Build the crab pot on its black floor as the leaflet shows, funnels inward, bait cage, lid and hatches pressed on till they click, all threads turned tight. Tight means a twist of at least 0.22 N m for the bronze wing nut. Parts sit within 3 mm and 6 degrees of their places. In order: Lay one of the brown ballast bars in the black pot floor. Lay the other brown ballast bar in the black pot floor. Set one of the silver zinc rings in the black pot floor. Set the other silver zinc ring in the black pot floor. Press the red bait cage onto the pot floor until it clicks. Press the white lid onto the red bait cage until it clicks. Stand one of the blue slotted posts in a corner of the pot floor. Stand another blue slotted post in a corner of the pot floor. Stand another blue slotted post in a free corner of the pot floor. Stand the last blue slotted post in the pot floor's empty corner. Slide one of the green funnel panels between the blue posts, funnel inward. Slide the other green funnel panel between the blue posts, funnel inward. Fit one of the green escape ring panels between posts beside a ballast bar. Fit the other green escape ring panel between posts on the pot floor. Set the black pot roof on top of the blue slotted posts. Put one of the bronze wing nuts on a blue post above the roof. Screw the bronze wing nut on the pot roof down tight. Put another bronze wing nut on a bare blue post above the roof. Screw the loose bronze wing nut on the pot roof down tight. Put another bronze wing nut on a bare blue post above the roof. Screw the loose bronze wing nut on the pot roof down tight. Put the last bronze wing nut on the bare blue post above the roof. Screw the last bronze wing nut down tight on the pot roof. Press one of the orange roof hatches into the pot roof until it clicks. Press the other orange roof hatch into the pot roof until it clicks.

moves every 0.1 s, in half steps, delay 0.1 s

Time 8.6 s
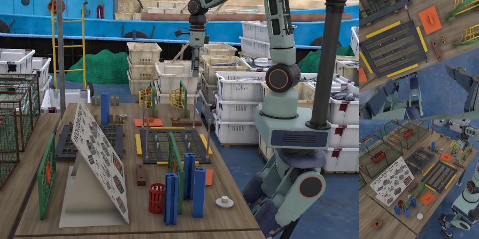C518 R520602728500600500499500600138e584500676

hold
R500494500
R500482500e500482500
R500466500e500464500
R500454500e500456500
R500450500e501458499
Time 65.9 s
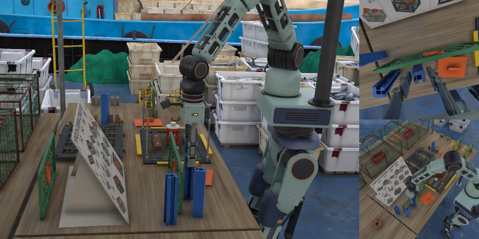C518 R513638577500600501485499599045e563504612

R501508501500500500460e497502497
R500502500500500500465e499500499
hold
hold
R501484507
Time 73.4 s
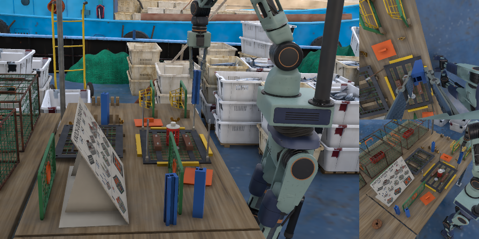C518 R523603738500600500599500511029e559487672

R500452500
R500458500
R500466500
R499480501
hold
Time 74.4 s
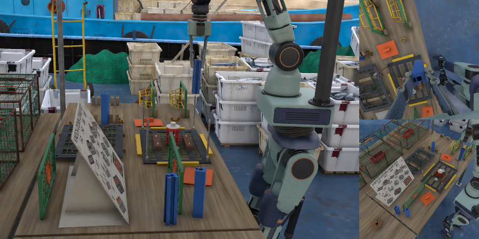C518 R523593738501600500599499511029e564485670

R500520500
R500524500
R500532500
R500548500
R500566500e459524507
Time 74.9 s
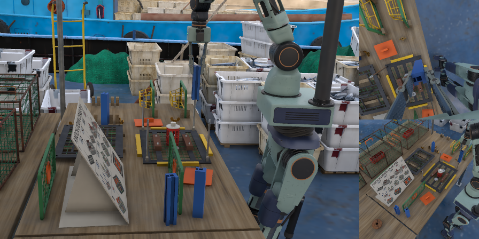C518 R523600738501600500599499511029e561486671

R500576500
R500576500
R500576500
R500576500
R500568500
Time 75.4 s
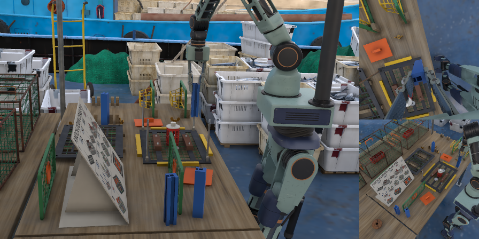C518 R523621737501600500599499511029e550493675

R500560500
R501548499
R501536499
R500526500
R500522500
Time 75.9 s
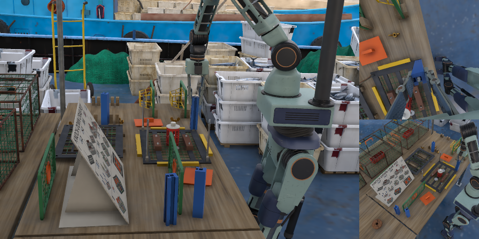C518 R523635737501600500599499511029e543500681

R500512500
hold
hold
R500506500499500499512
hold
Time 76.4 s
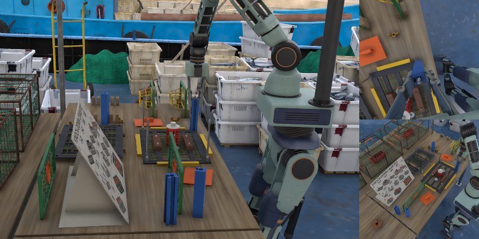C518 R523637737501600500599499511029e542501682

hold
hold
R501494499
R500478500
R500458500
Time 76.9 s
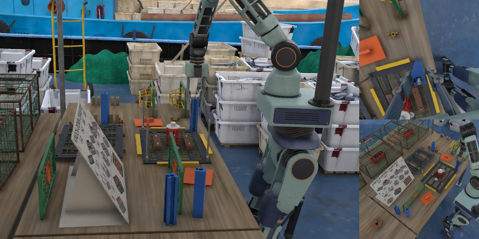C518 R523636737501600499599499511041e541501682

R499434499
R500422489500498500500
R502442449500492500500
R505470407500488500500e549462439
R502486384500484500500
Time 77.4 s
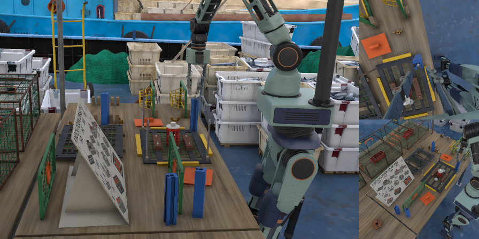C518 R523621727500600500599500516041e553490670

R499490376499482499505
R498494377499482499500
R495496377499480499500
R495498377499480499500
R493498376499478499500
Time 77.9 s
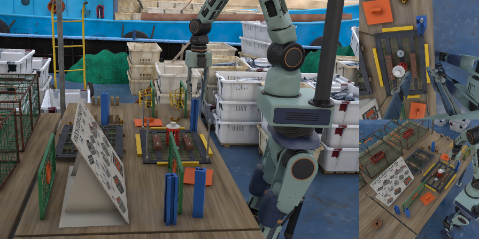C518 R522619697501600500595499532046e566484660

R492498377500476500500
R492498377499476501500
R492500377497476500500
R490500376497474500500
R490500376497474500500e507504462
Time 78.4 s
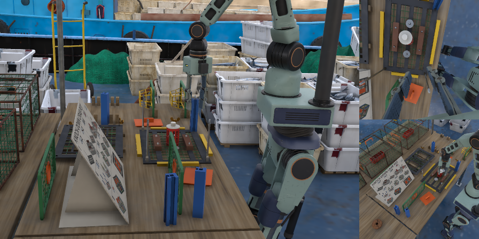C518 R519619661500600501584499554046e576482650

R492502377497472500500e504508456
R492502377497472500500e500510458
R492502377499470499500
R492502377497470500500
R496502376497468500500
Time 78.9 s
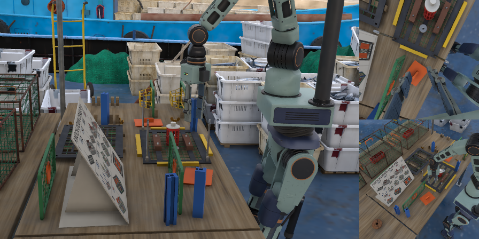C518 R517619627501600501567499575046e576485637

R499502376499468501500
R500502377499470501500
R503504377497470500500
R506504380497468500500
R509502377497470500500
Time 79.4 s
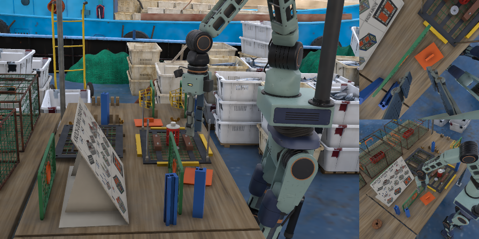C518 R517620597501600501545499589046e575489627

R512502377499472499500
R510504378500474500500
R510506378499478501500e504542442
R510506387497482500500
R509506400497486500500
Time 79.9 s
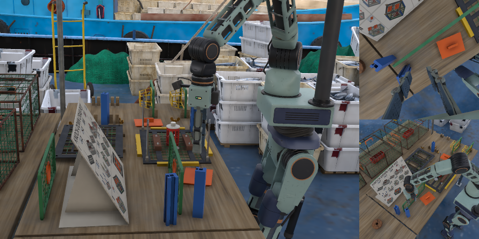C518 R520621561501600502520498598046e574502609

R502504426497492500500
R500502452499496501500
R500500477
hold
R500500500497500500500
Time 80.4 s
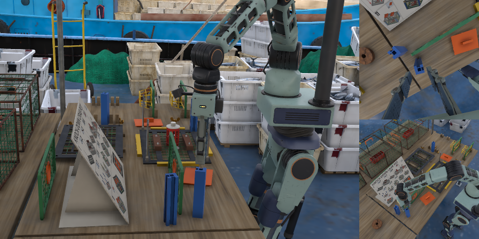C518 R521622549500600502516499599046e573507603

R499500501
hold
R500504500
R500522500
R499542501
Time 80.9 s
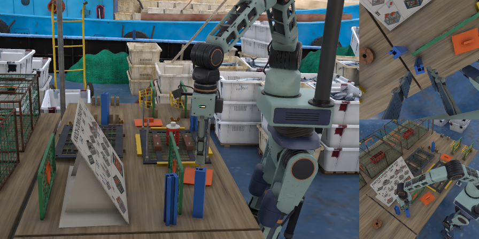C518 R520623549500600500516500599046e573507603

R499558501500502500500
R500564500
R500554500
R500538500500500500460
R500520500500500500460
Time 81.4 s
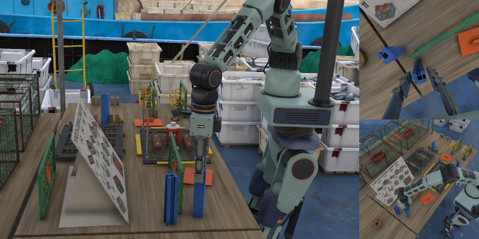C518 R520637550500600501517499599046e570513599

R500508500499500501460
R500502500499500501460
hold
hold
hold
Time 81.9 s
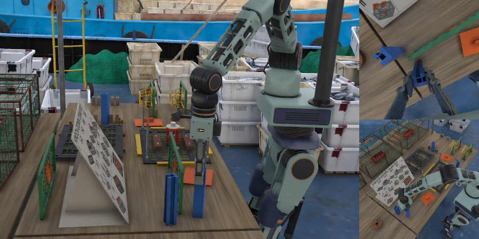C518 R520639550500600500517500599029e570515598

hold
R500482506500502500500
R499462516501506499500
R498444542500516500500
R494438572500528500500
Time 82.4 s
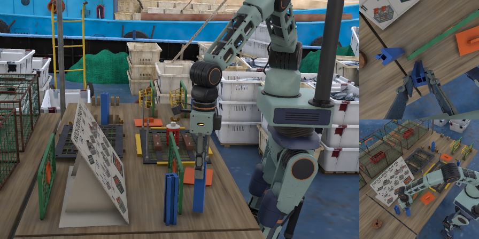C518 R520632554500600500523500597029e571509602

R492432591500536500500
R490432599501540499500
R488434601501542499500e526446559
R487434602501544499500
R484436602501544499500
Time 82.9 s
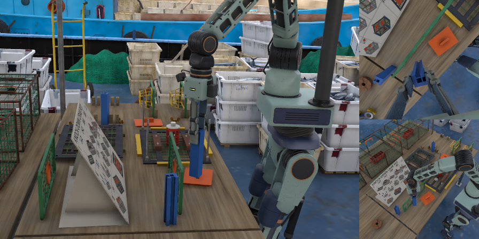C518 R518614580500600499557501582029e578493619

R478436605503546500500
R473438605503548500500
R466442604501548499500
R454448604501550499500
R444454599501548499500
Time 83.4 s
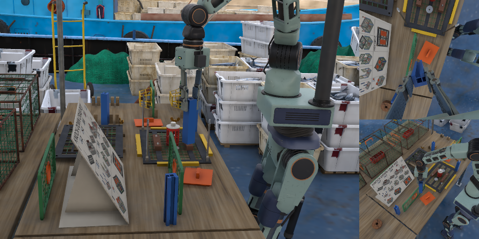C518 R511599605500600499584500554029e581485633

R433464594503546500500
R422472588503540500500
R413484586503532500500e450520482
R412492581501526501500e442526479
R419498574500518503500
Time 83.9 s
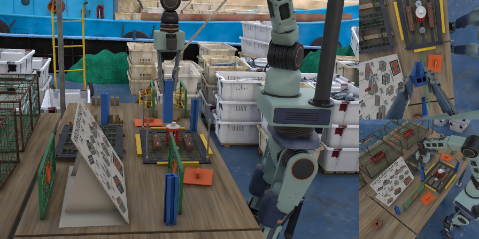C518 R491592630501600500598499519029e573486636

R427500566500510503500
R445502550501504501500
R463504531501502501500
R483502514
hold
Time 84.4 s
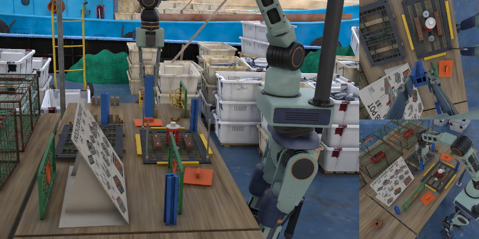C518 R476592644501600500599499512029e559493634

hold
hold
R499508501500502500500
R499518504
R500522503
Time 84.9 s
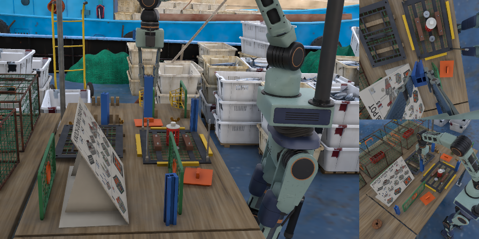C518 R476593644500600500599500511029e559493634

R501520501
R501522501
R500530500
R500550500
R500566500
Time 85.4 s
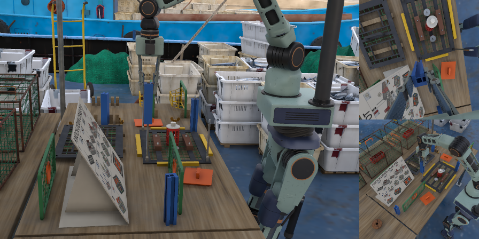C518 R476601645500600501599500511029e556495633

R500574500
R500576500
R500576500
R501576499
R501570501e473532485
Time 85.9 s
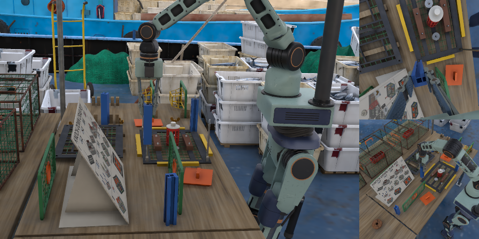C518 R476623645500600501599500511029e547503630

R500562500
R500548500
R500536500
R500528500
R500524500
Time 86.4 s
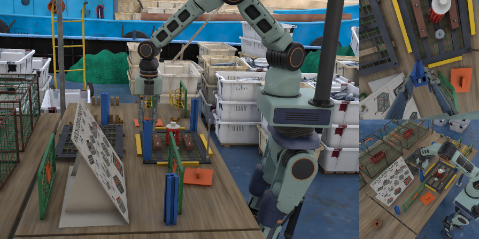C518 R476635645500600501599500511029e542509628

R500512500
hold
hold
R500502500500500500512
hold
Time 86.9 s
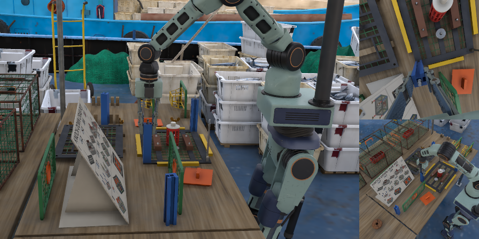C518 R476637645500600501599500511029e541510628

hold
hold
R500496500
R500478500
R500456500
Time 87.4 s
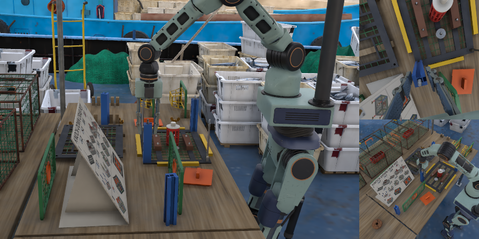C518 R476636645500600501599500511041e542509628

R501432499
R503422491500498500500
R508442452500486500500
R518470408501470499500
R524488381501460499500
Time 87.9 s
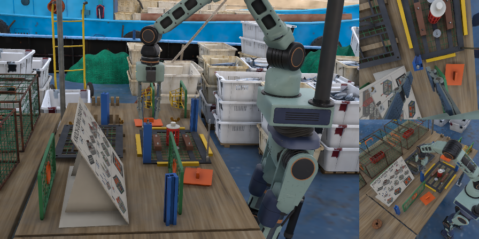C518 R478621638500600500598500518041e549502629

R524494378500456500500
R527496378500454500500
R529498380500450500500
R530500375499446499500e519512463
R530502378499442499500
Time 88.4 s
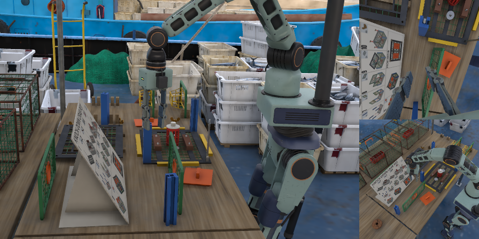C518 R485620601500600501578500563041e558503618

R532504380500438500500
R532506380500434500500
R531506377499430499500
R529508377499430499500
R527506378499434499500
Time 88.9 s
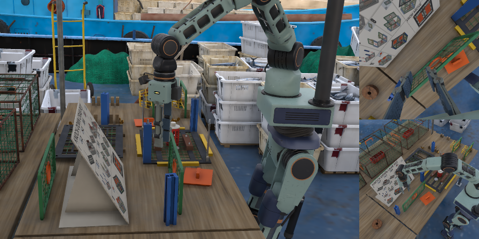C518 R493621572500600501532499595041e559508610

R526504380497438500500
R523502388497442500500
R520502402497448500505
R515502425497458500500
R511502452500470500500
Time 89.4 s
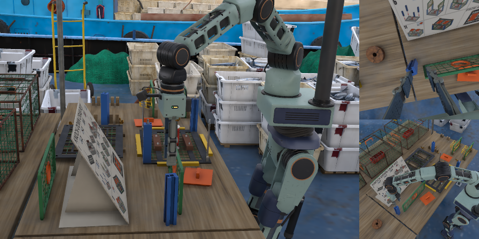C518 R499622542500600501478499598044e557521601

R505502477500486500500
R503502491
R500500500497500500500
hold
hold
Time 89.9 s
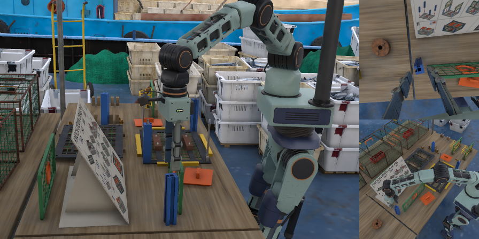C518 R500622537500600500469500595046e557525598

hold
R500522500
R500544500
R500562500
R500562500
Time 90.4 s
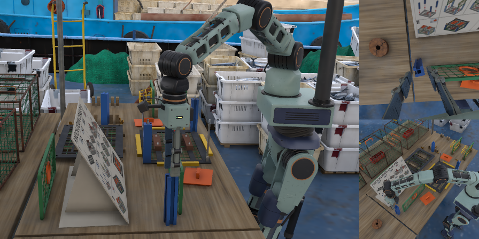C518 R500628537500600500469500595046e556527597

R500554500
R500536500500500500460
R500520500500500500460
R500508500500502500460
R500502500500500500463
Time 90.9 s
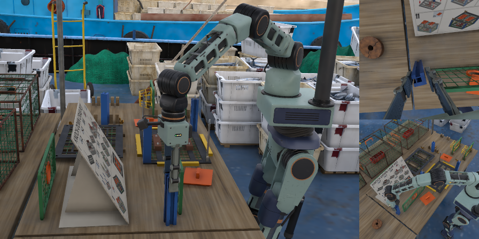C518 R500639537501600501469499595029e554533595

hold
hold
hold
hold
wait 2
Re492496509
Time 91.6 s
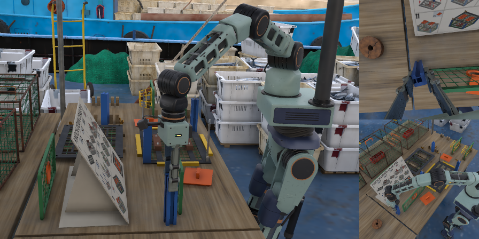C518 R500639537500600501469499595029e554533595

R500494500500502500500
R501476499500506500500e493486513
R511454494500516500500e510474510
R532434490500538500500
R554424494500560500500
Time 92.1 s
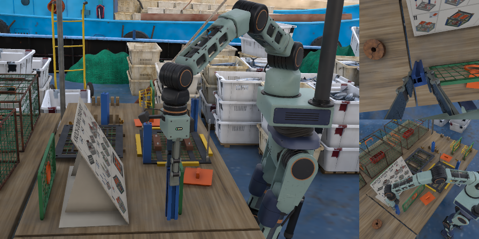C518 R501633537500600501478499598029e554529597

R568420514501572501500
R572424540500576500500
R568432567501576499500
R556442586501576499500
R540452596501578499500
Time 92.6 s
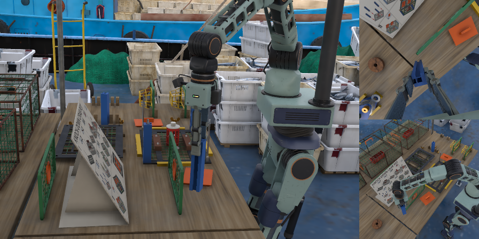C518 R519613546500600500544500590029e571507604

R531456603501580499500
R526454604503578497500
R528452606503574497500
R532450607503566500500
R536448606503558500500
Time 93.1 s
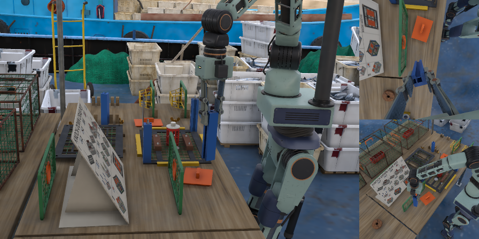C518 R528600574500600499592500539029e585489623

R535452596501550499500
R529460582503540497500e515470596
R522470561504526499500e506482573
R513480538503516500500
R506490517
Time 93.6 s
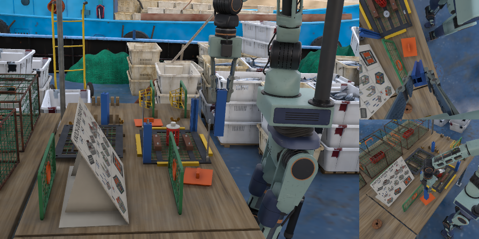C518 R537590595500600500600500503029e592479649

hold
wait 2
R500500500
hold
hold
Re493500507
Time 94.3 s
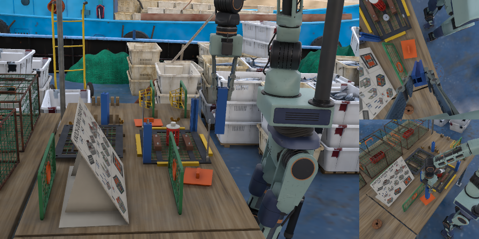C518 R537589596500600500600500501029e593478651

hold
hold
Re493500504
hold
hold
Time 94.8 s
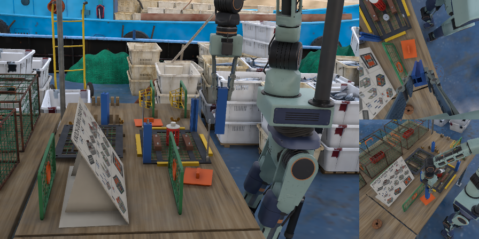C518 R537589596500600500600500501029e591478653

hold
hold
B500498501
B501494502
B502489503
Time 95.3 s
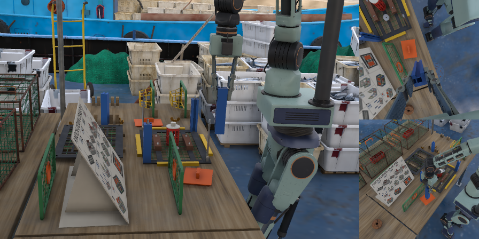C518 R537589597500600500600500501029e591478654

B502484504
B502479505
B503475506
B504472507
B505469508
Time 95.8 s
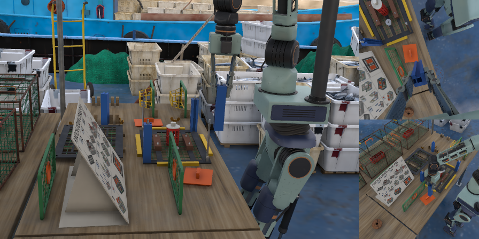C518 R537589606500600500600500503029e590478662

B505467508
B505465509
B505464509
B505463510
B505462510
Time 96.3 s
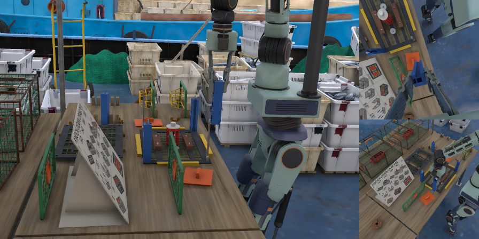C518 R536589622500600500600500506029e587478679

B505463510
B505464509
B505466508
B505469508
B504472508
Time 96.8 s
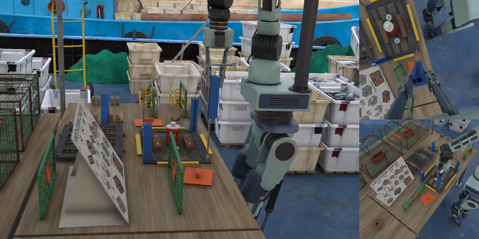C518 R534589640500600500599500510029e582478701

B503475507
B503479505
B502483504
B502488503
B501492502
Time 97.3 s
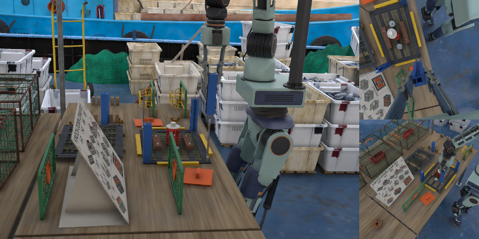C518 R533589650500600500599500512029e580478712

hold
hold
hold
hold
hold
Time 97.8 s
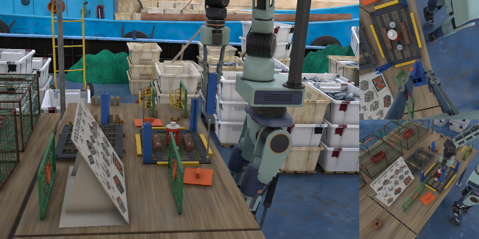C518 R533589650500600500599500512029e580478712

R501514504
R501528507
R500528506
R500520503
R501518501
